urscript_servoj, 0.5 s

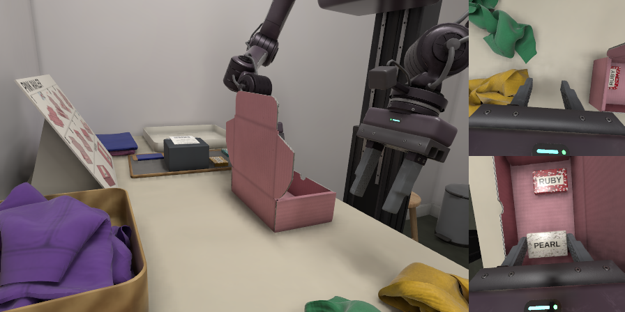R joints 6 27 -46 92 -48 -45 15, 330 -34 56, 6 33 -94, 98 -17 0, 69. L joints -25 18 10 111 -47 -57 39, 378 279 126, 34 -6 -94, -18 -98 0, 50. Torso joints 917. Base. Camera 768 503 290, -53 -81 -27, -84 54 4
servoj([0.0971, 0.4762, -0.7990, 1.6127, -0.8446, -0.7836, 0.2684]) # right
rq_move(94) # right
servoj([-0.4321, 0.3216, 0.1678, 1.9363, -0.8193, -1.0012, 0.6763]) # left
rq_move(139) # left
set_torso([0.917])
set_base([0.000, 0.000, 0.0000])

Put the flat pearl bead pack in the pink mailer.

servoj([0.1039, 0.4568, -0.8455, 1.4961, -0.7283, -0.7179, 0.1642]) # right
rq_move(59) # right
set_base([0.000, 0.000, -0.0003])
